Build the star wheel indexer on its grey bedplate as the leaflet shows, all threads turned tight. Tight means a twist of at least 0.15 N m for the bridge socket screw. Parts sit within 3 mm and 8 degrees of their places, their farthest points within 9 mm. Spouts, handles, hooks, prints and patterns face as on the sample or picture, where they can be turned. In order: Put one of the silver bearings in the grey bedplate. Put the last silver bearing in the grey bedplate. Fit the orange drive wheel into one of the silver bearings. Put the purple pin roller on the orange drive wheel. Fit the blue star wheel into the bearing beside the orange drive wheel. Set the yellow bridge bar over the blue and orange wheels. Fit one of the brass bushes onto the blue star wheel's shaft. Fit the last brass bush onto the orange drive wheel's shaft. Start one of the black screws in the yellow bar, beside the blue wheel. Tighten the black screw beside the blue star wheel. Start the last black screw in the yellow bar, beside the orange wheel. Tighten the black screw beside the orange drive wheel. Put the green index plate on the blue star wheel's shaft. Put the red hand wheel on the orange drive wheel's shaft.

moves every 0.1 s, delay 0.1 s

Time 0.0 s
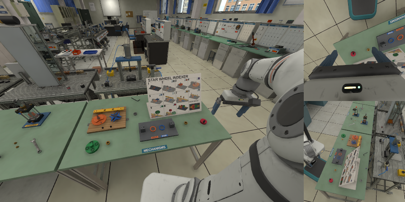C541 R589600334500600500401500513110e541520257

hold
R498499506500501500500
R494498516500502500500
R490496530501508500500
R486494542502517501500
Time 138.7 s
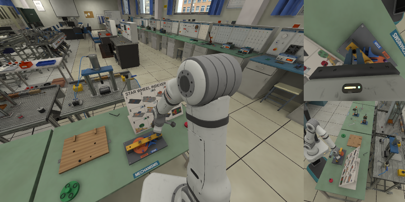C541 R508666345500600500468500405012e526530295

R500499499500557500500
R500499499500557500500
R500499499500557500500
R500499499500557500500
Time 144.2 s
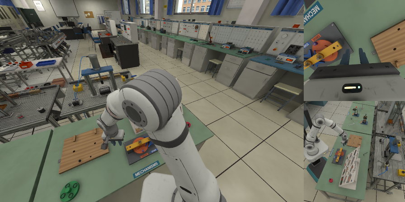C541 R442660322501600500400501492028e496535285

R475503492500464501500
R475502492500464501500
R475503492500464500500
R475502492500465500500
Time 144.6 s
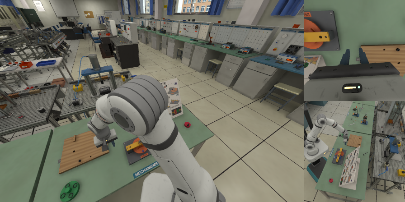C541 R432661319500600500416500445028e490538285

R475503491500465500500
R475502492500464500500
R475503492500464500500
R474503492500464500500
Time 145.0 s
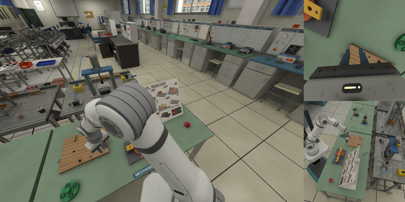C541 R422662315500600500453500412028e484542284

R474503491500464500500
R472503491500465500500
R470503490500465500500
R464505489500465501500
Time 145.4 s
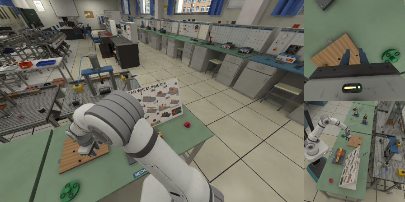C541 R411664312501600500502500400028e478547283

R459507486500465501500
R454511485500471500500
R455513485500479500500
R466516489500488500500
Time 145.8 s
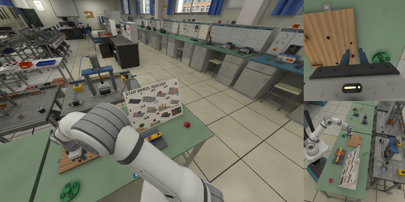C541 R395666306500600500547500412028e468556281

R480515494
R491510497
hold
hold
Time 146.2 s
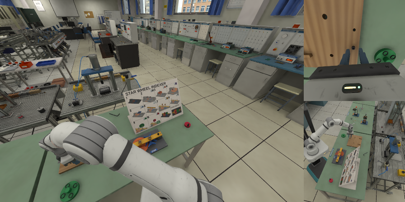C541 R385672303501600500556500417028e461564280

hold
hold
R501506503
R501512504
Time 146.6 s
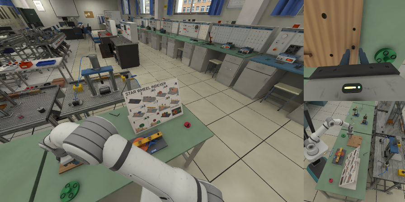C541 R385672303500600500556500417028e460564280

R501515504
R500512501
hold
hold
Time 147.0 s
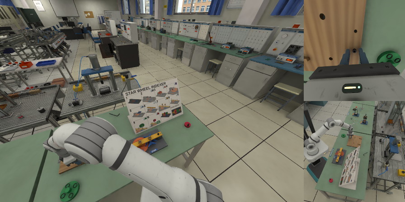C541 R385677304500600500556500417028e459567282

R500500500
R500500500500500500472
hold
hold
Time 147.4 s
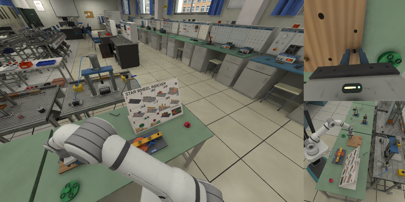C541 R385678304500600500556500417027e459567282

hold
hold
hold
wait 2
R500491500
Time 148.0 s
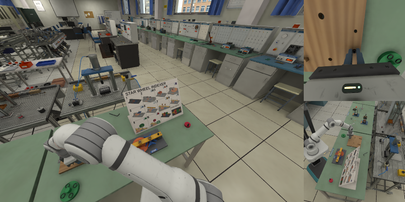C541 R385678304500600500556500417012e459567282

R501482500
R503478500
R508482501500499500500
R520485505500495500500
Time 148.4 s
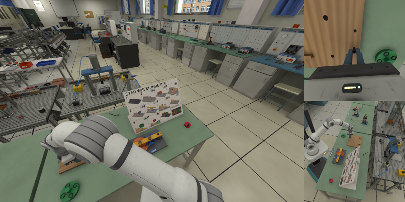C541 R386671304500600500556500417012e461564281

R533487508500490500500
R543488510500482500500
R546489510500474500500
R546491510500469499500
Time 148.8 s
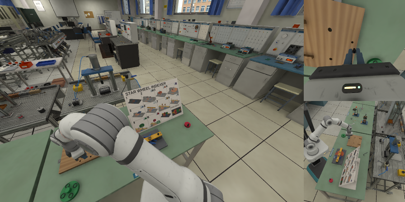C541 R399666307499600500570500429012e469554282

R545491510500467499500
R544492510500466499500
R543491510501466500500
R543492510501466500500
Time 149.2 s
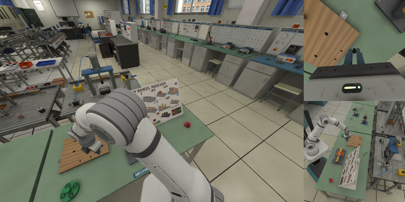C541 R417663312500600500595500468012e481544283

R543492509500466499500
R543492509500466499500
R543492510500466499500
R545492510500466500500
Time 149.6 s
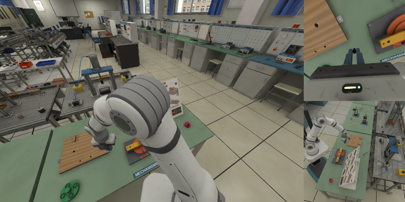C541 R435659316500600500599500515012e492537283

R547494511500468500500
R548496511500475500500
R545500510501482499500
R534506507501490499500
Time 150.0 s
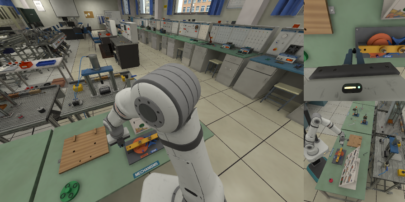C541 R454657320499600500585501552012e503531282

R521510504
R509507502
hold
R501500500
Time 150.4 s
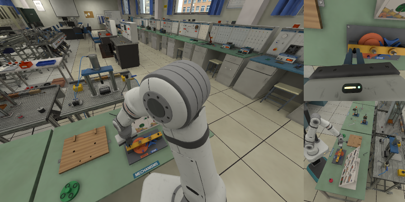C541 R461660322500600500582500557012e507530283

hold
hold
R501500498
R501501497499499500500
hold
